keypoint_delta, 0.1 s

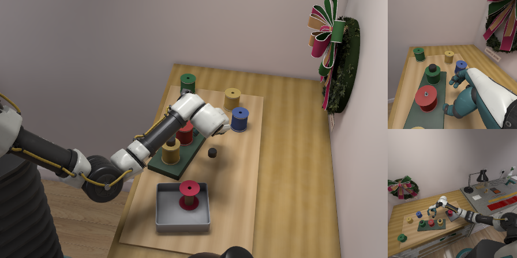R 63 947 1041, -34 88 35, 70 -1 72, 49, tips 15 15 124, 24 79 126, 6 79 125, -10 40 66, -21 39 59. Base. Camera 1945, 2 67 74, 100 -3 0

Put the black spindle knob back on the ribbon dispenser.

R501507511532516473512516469t500507499i500496500m500496500r500500499l500500499 B500500500
